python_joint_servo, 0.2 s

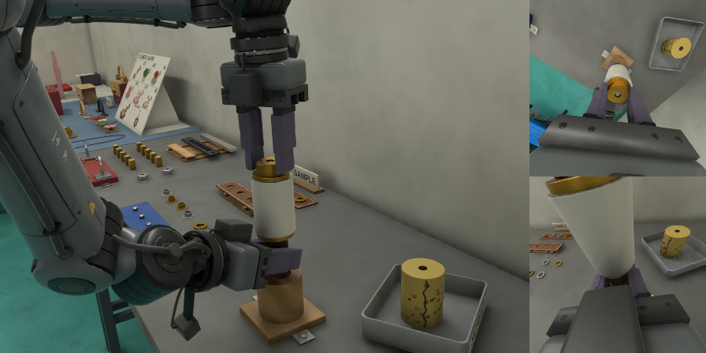R joints -6 10 -66 49 45 20 35, 308 -55 98, 87 36 -34, 38 -93 0, 34. L joints 1 -3 -42 89 -35 -92 -73, 302 -58 233, 0 0 -100, 51 -86 0, 35. Torso joints 756. Base. Camera 67 -604 417, 36 87 -33, 91 -41 -7
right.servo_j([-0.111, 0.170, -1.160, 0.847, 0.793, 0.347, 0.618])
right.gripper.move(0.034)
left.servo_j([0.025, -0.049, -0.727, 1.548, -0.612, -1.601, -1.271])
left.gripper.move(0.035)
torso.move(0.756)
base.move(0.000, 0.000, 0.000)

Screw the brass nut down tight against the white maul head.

right.servo_j([-0.111, 0.169, -1.159, 0.844, 0.793, 0.351, 0.620])
right.gripper.move(0.022)
left.servo_j([0.042, -0.070, -0.685, 1.517, -0.834, -1.602, -1.544])
left.gripper.move(0.022)
